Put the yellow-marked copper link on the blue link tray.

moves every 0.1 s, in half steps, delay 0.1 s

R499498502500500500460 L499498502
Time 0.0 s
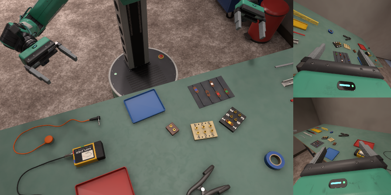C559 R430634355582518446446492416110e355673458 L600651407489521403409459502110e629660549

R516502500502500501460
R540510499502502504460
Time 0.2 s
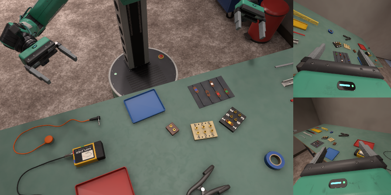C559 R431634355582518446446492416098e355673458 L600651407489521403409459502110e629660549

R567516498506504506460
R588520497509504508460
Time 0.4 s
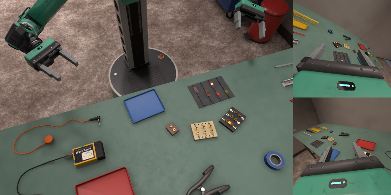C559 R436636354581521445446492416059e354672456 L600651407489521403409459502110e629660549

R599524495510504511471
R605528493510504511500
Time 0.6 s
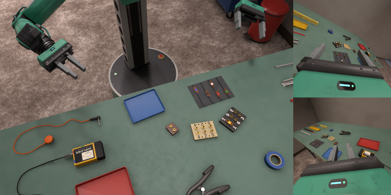C559 R447638353580525445445494417020e352667451 L600651407489521403409459502110e629660549

R601526496508504510500
R594524496508504510500
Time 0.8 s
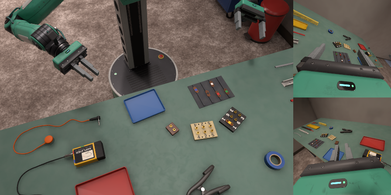C559 R458642352578531445444494418019e350661442 L600651407489521403409459502110e629660549

R590524498509504508500e539494409
R589524496509504508500
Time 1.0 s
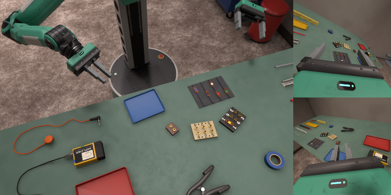C559 R468645352575535445442495418019e352658432 L600651407489521403409459502110e629660549

R590524494509504508500
R597526494509504508500
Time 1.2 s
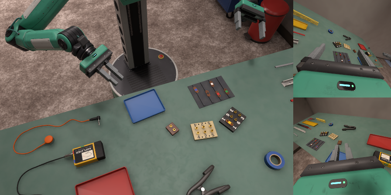C559 R477647351573539444441496419019e358660423 L600651407489521403409459502110e629661549

R604528495510504511500
R606530494510504511500e621544431
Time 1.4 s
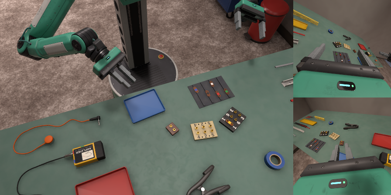C559 R488651350571543445440497420019e370668415 L600651407489521403409459502110e629660549

R606530494510504511500e617530438
R605530493510506511500e618526448
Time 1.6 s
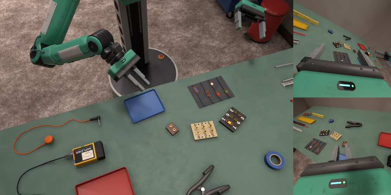C559 R500654349568548445439498421019e383673407 L600651407489521403409459502110e629660549

R603530492510506511500e622524457
R601532491510504511500
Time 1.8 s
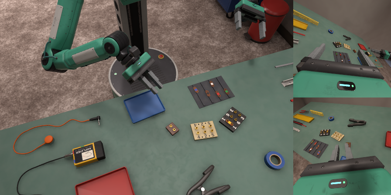C559 R512658347565553446437498422019e396676401 L600651407489521403409459502110e629660549

R601534491511504509500
R601534491509504508500
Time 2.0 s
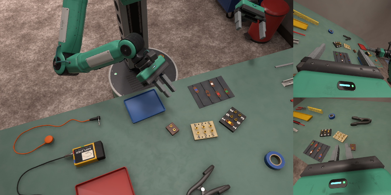C559 R523662346562558447436498423019e409678397 L600651407489521403409459502110e629660549

R600536490508506510500
R596536488510506511500
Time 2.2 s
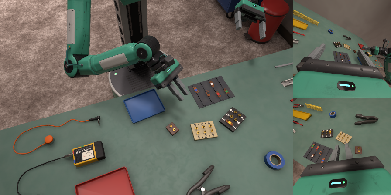C559 R534666345559562448435499424019e421678395 L600651407489521403409459502110e629660549

R596538488511504509500
R593540486509504508500
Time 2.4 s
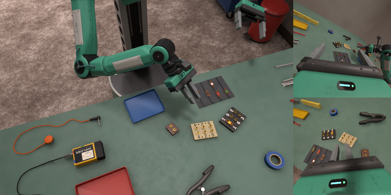C559 R545670343555566449433499426019e433678393 L601651407489521403409459502110e629660549

R591542485509504508500e584464481
R579540485509504508500e564444468
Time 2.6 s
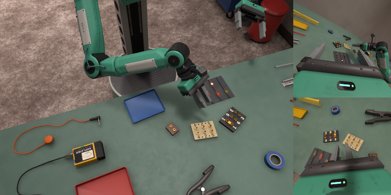C559 R556675342552570451432499427019e444676393 L601651407489521403409459502110e629660549

R565538481508504507500e557448476
R550534483506504506500e549460485
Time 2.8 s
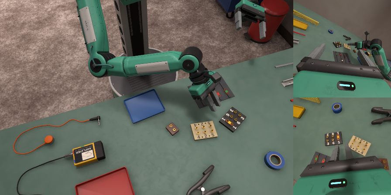C559 R565679340549573452431499428019e451670389 L601651407489521403409459502110e629660549

R538530488505502503500e538466488
R523522488503502502500e527476493
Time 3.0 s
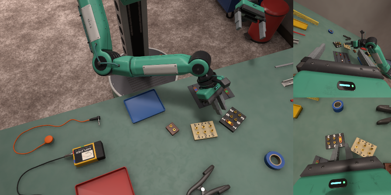C559 R570683338546575453430499429019e457666388 L601651407489521403409459502110e629660549

R514514492503502502500
R505506496
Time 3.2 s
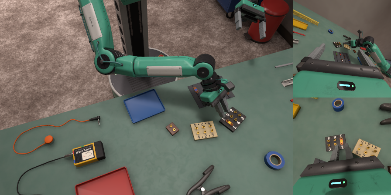C559 R573686337545577454429499429019e461662387 L600651407489521403409459502110e629660549

hold
R497498501
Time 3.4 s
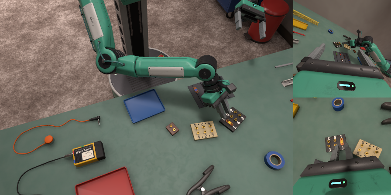C559 R574686336545577454429499430019e461662387 L601651407489521403409459502110e629660549

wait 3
R496496502
hold
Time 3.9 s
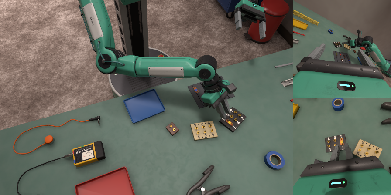C559 R574686336545577454429500429019e461662387 L601651407489521403409459502110e629660549

R495496501
hold
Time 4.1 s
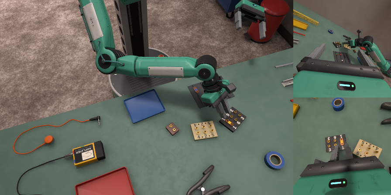C559 R573686336545577454429500429019e461662387 L600651407489521403409459502110e629660549

hold
hold
R508506491
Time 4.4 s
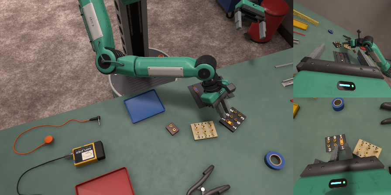C559 R573686336545577454429500429019e461662387 L600651407489521403409459502110e629660549

R519514484
R522520483
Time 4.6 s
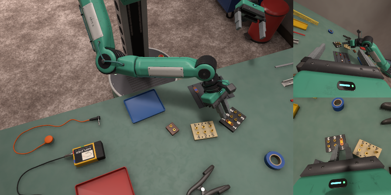C559 R574686336545577454429500430019e461662387 L600651408489521403409459502110e629660549

R517520484
R510516487
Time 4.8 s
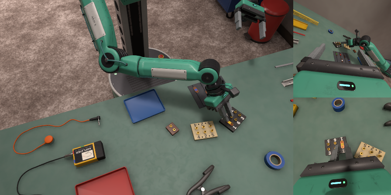C559 R577689333545577455429500429019e465661388 L601651407489521403409459502110e629660549

R507514492e511490497
R503510495e504486493
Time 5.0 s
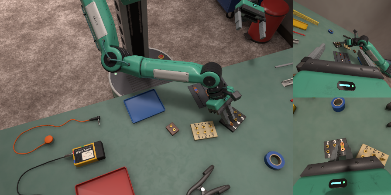C559 R578691332545577455429500430019e466661388 L601651407489521403409459502110e629660549

R500506496e504486493
R498504499
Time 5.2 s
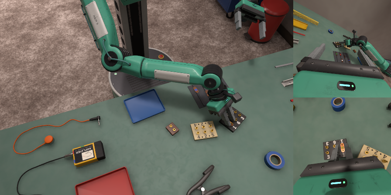C559 R579692331545577454429500429019e467660388 L600651407489521403409459502110e629660549

hold
hold
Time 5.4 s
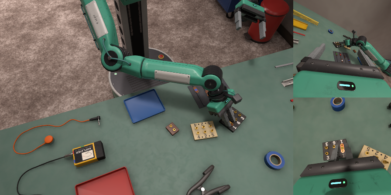C559 R579693331545577454429500430019e467659387 L600651407489521403409459502110e629660549

R497498501500500500489
hold
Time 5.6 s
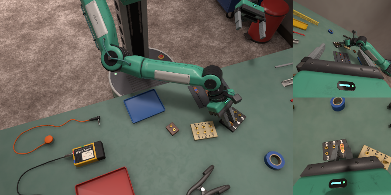C559 R579693331545577454429500430012e467659387 L600651407489521403409459502110e629660549

hold
R499496502
hold
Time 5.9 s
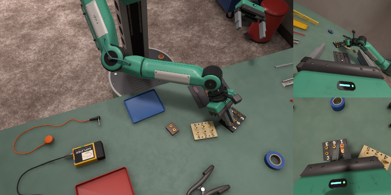C559 R579693331545577454429500430012e467659387 L600651407489521403409459502110e629660549

hold
hold
R497492501
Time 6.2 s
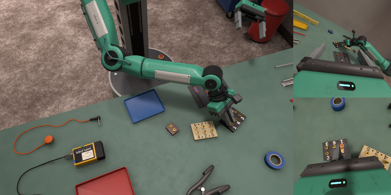C559 R579693331545577454429500430012e467659387 L600651407489521403409459502110e629660549

R497486501
R497478501
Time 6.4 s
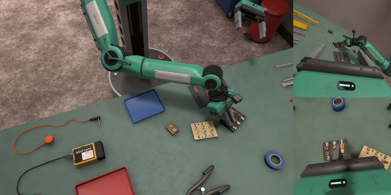C559 R579692331545577454429500430012e467659387 L601651407489521403409459502110e629660549

R496472502
R496472502
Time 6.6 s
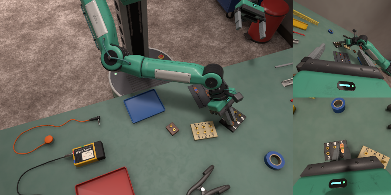C559 R579689331545577454429500430012e467657386 L601651407489521403409459502110e629660549

R497478501
R497486501
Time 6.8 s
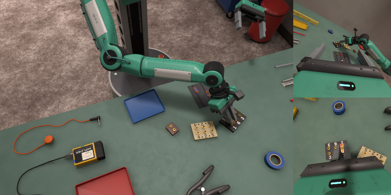C559 R579687331545577454429500430012e467657386 L600651408489521403409459502110e629660549

hold
hold
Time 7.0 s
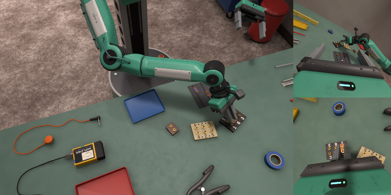C559 R579686331545577454429500430012e467656386 L600651407489521403409459502110e629660549

hold
R475492506500502500500
R451486512502504501500
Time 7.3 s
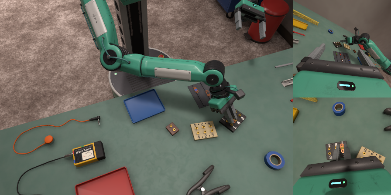C559 R579686331545577454429500430012e465657385 L601651407489521403409459502110e629660549

R426484518503504502500
R411484523505506503500
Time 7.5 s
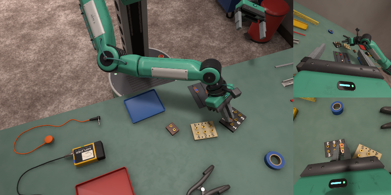C559 R573684333544577454428500431012e458658384 L601651407489521403409459502110e629660549

R401486524505508503500
R396490526507508504500
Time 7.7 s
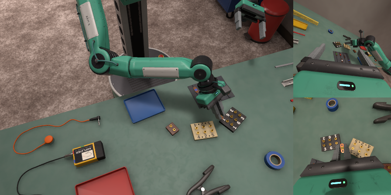C559 R565683334542578454427500432012e453659383 L600651407489521403409459502110e629660549

R393494526507508504500
R393496526506508506500
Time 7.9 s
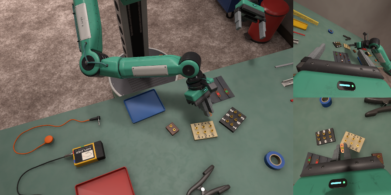C559 R554682337540580454425500434012e444661382 L600651408489521403409459502110e629660549

R393500526506508506500
R393502526507510504500
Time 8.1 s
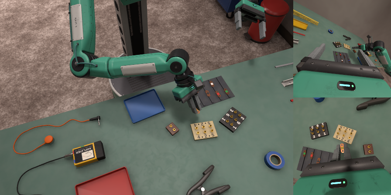C559 R543682340537581455423500437012e434662382 L600651407489521403409459502110e629660549

R393504526505510503500
R393508526504508505500
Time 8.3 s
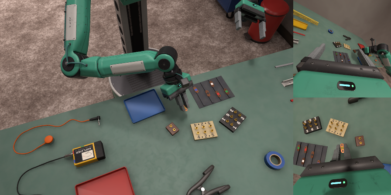C559 R529682344534583455420501440012e419663384 L600651407489521403409459502110e629660549

R396512526506508506500
R402516523507508504500
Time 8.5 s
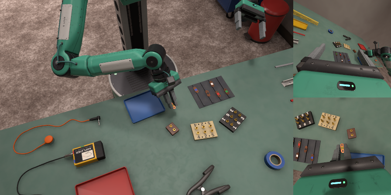C559 R520683346532584455419500442012e414663385 L600651407489521403409459502110e629660549

R415520521505506503500
R425522520503506502500
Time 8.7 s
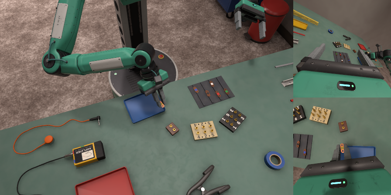C559 R509685348529585456417500444012e405663387 L600651407489521403409459502110e629660549

R439524517503506502500
R450528514
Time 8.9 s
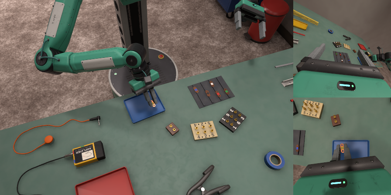C559 R501687350528586457416500446012e397663390 L600651407489521403409459502110e629660549

R463530510
R474528508
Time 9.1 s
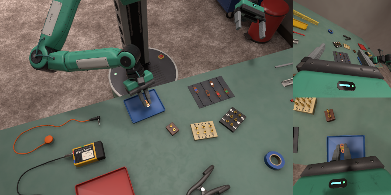C559 R496690352527586457415500447012e392662393 L600651407489521403409459502110e629660549

R485520505
R492514502
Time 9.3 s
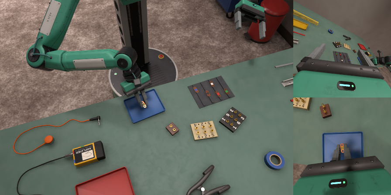C559 R493694352527586457415500447012e389663395 L600651407489521403409459502110e629660549

hold
hold
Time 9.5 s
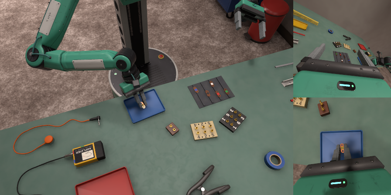C559 R492695352527586457415500447012e388663395 L600651407489521403409459502110e629660549

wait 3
R501498503
hold
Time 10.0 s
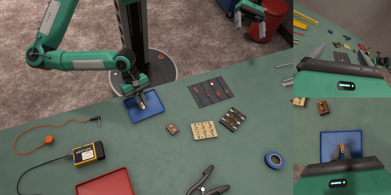C559 R492696352527586457415500447012e388663395 L600651407489521403409459502110e629660549

hold
hold
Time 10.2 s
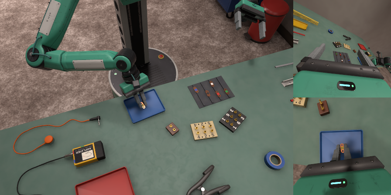C559 R492696353527586457415500447012e388663395 L600651407489521403409459502110e629660549

R499500502500500500520
hold
hold
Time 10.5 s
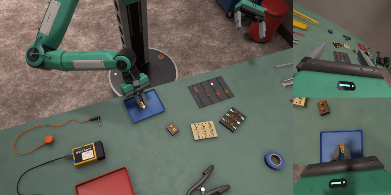C559 R493696353527586457415500447015e388663395 L600651407489521403409459502110e629660549

hold
R499486502
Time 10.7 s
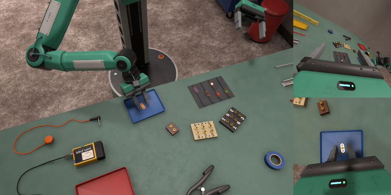C559 R493696353527586457415500447032e388663395 L600651407489521403409459502110e629660549

R498466503
R492444509
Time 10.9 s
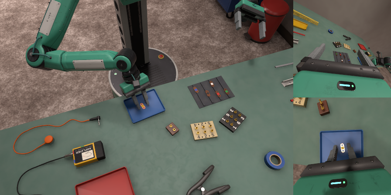C559 R493694353527586457415500447032e388662395 L600651407489521403409459502110e629660549

R488426516
R487420522
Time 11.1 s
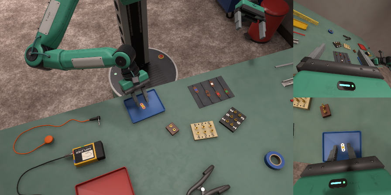C559 R492689353527586457415500447032e388661394 L600651407489521403409459502110e629660549

R484422526
R485434524
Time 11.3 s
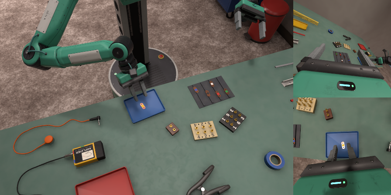C559 R491681356527586457415500447032e387658393 L600651407489521403409459502110e629660549

R488448521
R492468514
